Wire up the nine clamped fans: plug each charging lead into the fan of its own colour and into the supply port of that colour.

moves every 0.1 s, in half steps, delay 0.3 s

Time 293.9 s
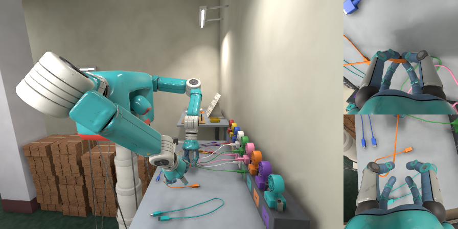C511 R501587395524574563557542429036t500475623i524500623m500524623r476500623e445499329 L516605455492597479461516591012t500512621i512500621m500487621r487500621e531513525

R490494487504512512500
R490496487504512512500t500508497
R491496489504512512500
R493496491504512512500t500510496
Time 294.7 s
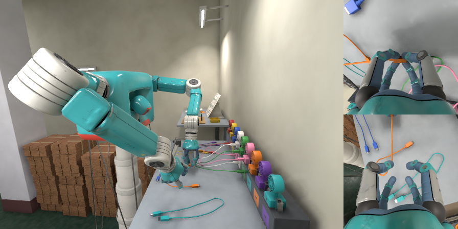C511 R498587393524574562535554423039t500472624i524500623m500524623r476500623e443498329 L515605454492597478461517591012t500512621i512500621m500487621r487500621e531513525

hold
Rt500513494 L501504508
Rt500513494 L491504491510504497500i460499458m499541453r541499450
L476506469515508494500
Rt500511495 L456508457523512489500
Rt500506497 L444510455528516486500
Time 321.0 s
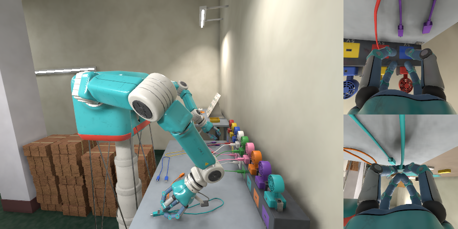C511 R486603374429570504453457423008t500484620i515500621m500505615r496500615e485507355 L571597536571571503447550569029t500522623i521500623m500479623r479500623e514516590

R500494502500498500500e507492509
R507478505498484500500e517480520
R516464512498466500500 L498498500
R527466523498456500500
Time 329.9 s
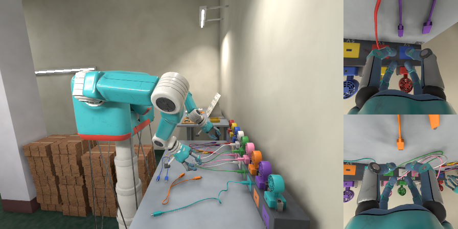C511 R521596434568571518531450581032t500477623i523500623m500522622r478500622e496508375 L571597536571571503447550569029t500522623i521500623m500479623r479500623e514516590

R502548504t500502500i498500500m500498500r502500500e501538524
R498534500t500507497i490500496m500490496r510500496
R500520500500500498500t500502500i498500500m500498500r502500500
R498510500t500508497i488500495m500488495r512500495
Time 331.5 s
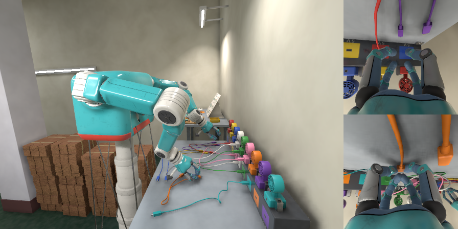C511 R523609435569571515527456586008t500485620i516500621m500505615r497500614e497518380 L571597536571571503447550569029t500522623i521500623m500479623r479500623e514516590

R498486500t500513493i477500486m500490495r508500495
Rt500512494m500492495r507500496
Rm500491494r507500495
R500494498
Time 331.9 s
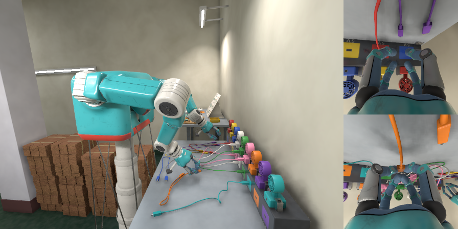C511 R523602435569570515527456586008t500485620i517500621m500506615r496500615e497513380 L571597536571571503447550568029t500522623i521500623m500479623r479500623e514516590

R504474485500504500500
R512456468502508502500
R525456440506512501500e483450450
R535468415508516501500e471456433
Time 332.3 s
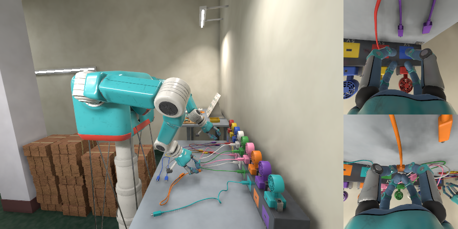C511 R523601435570570514527456586010t500484621i516500621m500507616r495500616e497512379 L571597536571571503447550568029t500522623i521500623m500479623r479500623e514516590

R542482402508520501500e465468430
R543494398508520501500e464478438
R543506400508520501500e461498445
R544516404508520501500e466508454
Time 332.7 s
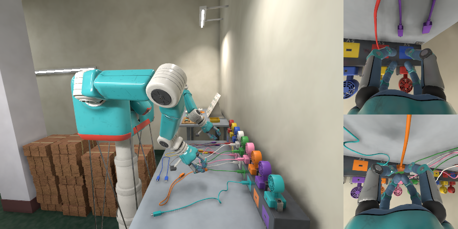C511 R531593417570571509538452579010t500484621i516500621m500507616r495500616e492501365 L571597536571571503447550569029t500522623i521500623m500479623r479500623e514516590

R553526410508520501500
R565528423506518499500
R574526450506516499500
R577520474506514499500e522524529
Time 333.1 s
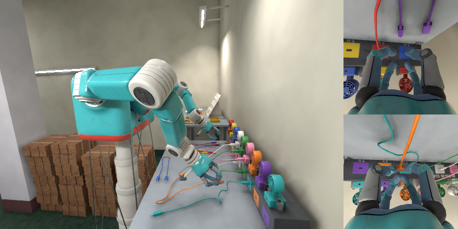C511 R540596398571571504548448571010t500484621i516500621m500507616r495500616e486501357 L570597536571571503447550569029t500522623i521500623m500479623r479500623e514516590

R565510490t500516491i475501483m500488491r510500492
R550502496i476501484m500488492r510500493
R524500497t500514493i477501486m500490494r508500495
R506498499i477501486
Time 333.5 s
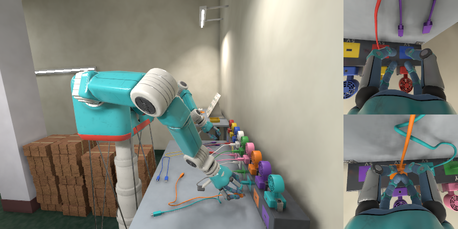C511 R556602388571570499555445562010t500484621i516500621m500507616r495500616e486506357 L571597536571571503447550569029t500522623i521500623m500479623r479500623e514516590

Ri477501486
Rr508500494
hold
R496496499496502501500
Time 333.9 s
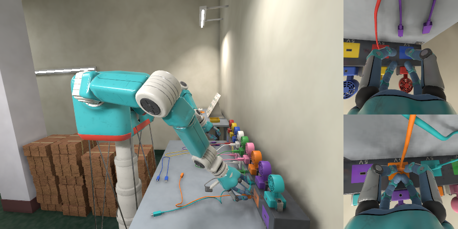C511 R561602388571570499555445563010t500484621i517500621m500507616r495500616e489507361 L571597536571571503447550568029t500522623i521500623m500479623r479500623e514516590

R493498495494504501500
R498498496
R502498498
R506496499
R506496501
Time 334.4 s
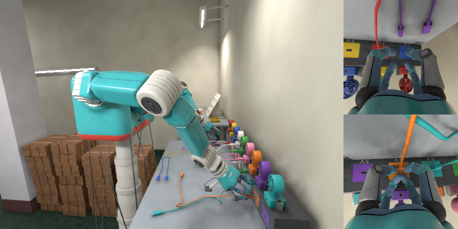C511 R560602387571571496557447563010t500484621i517500621m500507616r495500616e489507362 L571597536571571503447550568029t500522623i521500623m500479623r479500623e514516590

R510496501
R514496498
R516496498
R516496498
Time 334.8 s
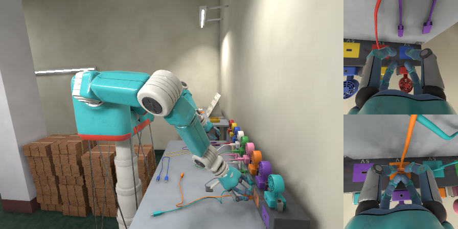C511 R561602387571571496557447563010t500484621i517500621m500507616r495500616e490507362 L571597536571571503447550569029t500522623i521500623m500479623r479500623e514516590

R514496498t500518489i472501481m500485489r513500490
R512496498t500521486i468501476m500481485r517500486
Rt500524482i465501470m500477480r521500481
Rt500527480i462501464m500474476r524500477
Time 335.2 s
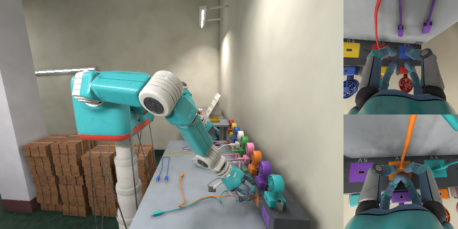C511 R564602386570571496557447563010t500484621i517500621m500507616r495500616e490507363 L570597536571571503447550569029t500522623i521500623m500479623r479500623e514516590

Rt500530475i458501455m500470468r528500469
R510494499496500488500i458501456m500471469r527500470
R512494498495500478500i458501456
R518494496496502472500i458501456m500471470
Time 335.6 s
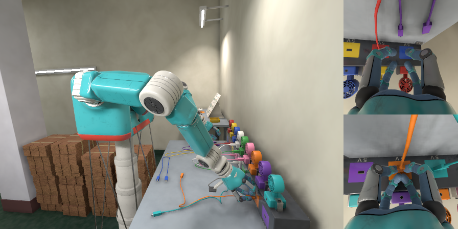C511 R564603386570571496557447563008t500485620i517500621m500506616r496500615e491508364 L570597536571571503447550569029t500522623i521500623m500479623r479500623e514516590

R522492495496502468500e487546492
R520492497496500470500
R522492497497500474500
hold
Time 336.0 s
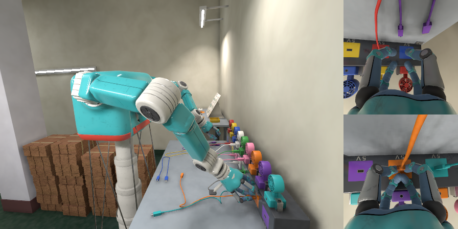C511 R565603386579561494550441564007t500485620i517500621m500506615r497500615e487515360 L570597536571571503447550569029t500522623i521500623m500479623r479500623e514516590

R524490497
hold
hold
R510492499499500496500t500517489i473500482m500483487r516500487
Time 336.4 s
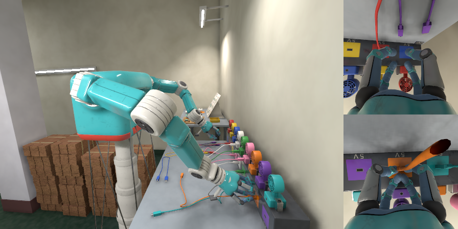C511 R565602386586551494542437565007t500485620i517500621m500506615r497500615e486519359 L570597536571571503447550569029t500522623i521500623m500479623r479500623e514516590

R500496500500500500500t500499500i499500500m500499500r501500500
R496496501t500498500i501500500m500501500r499500500
R494494501t500500499m500499500
R482484502t500500499i501500500m500499499r499500499
R464472505500498500500t500499500i501500500m500501499r499500500
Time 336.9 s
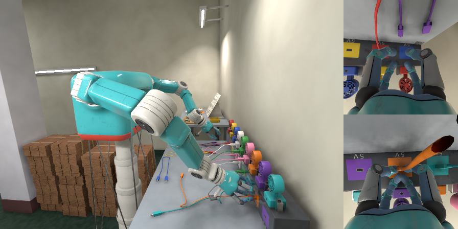C511 R565602386585552494543437565009t500484620i517500621m500507616r496500615e485519359 L571597536571571503447550569029t500522623i521500623m500479623r479500623e514516590

R444458507500486502500t500491502i508500500m500512503r486500504e481458466
R433454511499472504500i508500501m500515505r482500506e472446457
R429462525499462506500t500492502i507500501m500515505r482500505e466456458
R427476544499456506500i504500501m500511504r488500504e467468464
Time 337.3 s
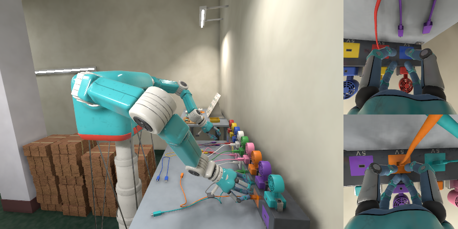C511 R559598387585552496542437566015t500482620i520500622m500510617r493500616e483513354 L571597536571571503447550569029t500522623i521500623m500479623r479500623e514516590

R429484558497448508500t500498501m500507502r493500502e477474477
R432490567497444508500t500503500i497500500m500498501r501500501e482480482
R437494571495442509500t500504500i496500500e491484491
R437498571493440507500t500504500i495500500r504500500e498490498
